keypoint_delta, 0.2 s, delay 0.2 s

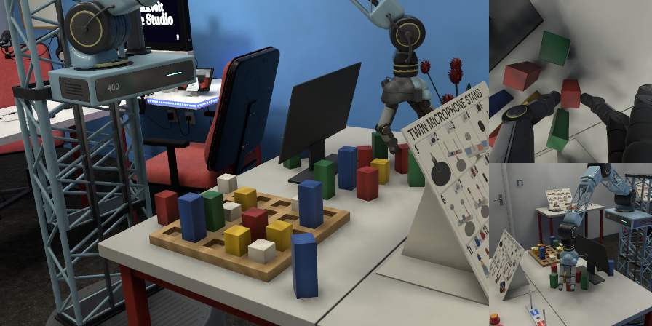R 379 427 1372, 0 100 1, 97 -1 26, 33, tips 0 -29 176, 30 121 161, 0 27 178, -30 122 160. Camera 1302, -2 31 95, 100 7 0

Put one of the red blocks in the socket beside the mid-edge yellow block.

R491472495519500505482500496t500523491i500493505m500465484r500492506
